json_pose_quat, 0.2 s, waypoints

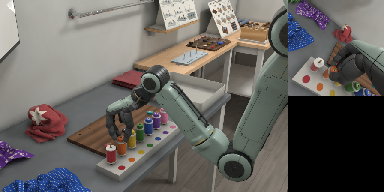R 455 295 112, 0 0 -100, 89 46 0, 19, tips 19 34 149, 31 72 151, 8 73 150, -13 52 67. Base. Camera -435 684 701, 80 -43 -41, -47 -88 1
{"arm": {"position": [0.455, 0.295, 0.112], "rotation": [0.000, 0.520, 0.854, -0.001], "gripper": 0.019, "thumb": [0.019, 0.034, 0.149], "index": [0.031, 0.072, 0.151], "middle": [0.008, 0.073, 0.150], "ring": [-0.013, 0.052, 0.067]}, "base": [0.000, 0.000, 0.000]}

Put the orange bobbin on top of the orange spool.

{"arm": {"position": [0.460, 0.296, 0.128], "rotation": [0.000, 0.496, 0.869, -0.001], "gripper": 0.027, "thumb": [0.019, 0.030, 0.149], "index": [0.031, 0.077, 0.151], "middle": [0.008, 0.078, 0.150], "ring": [-0.013, 0.051, 0.069]}}
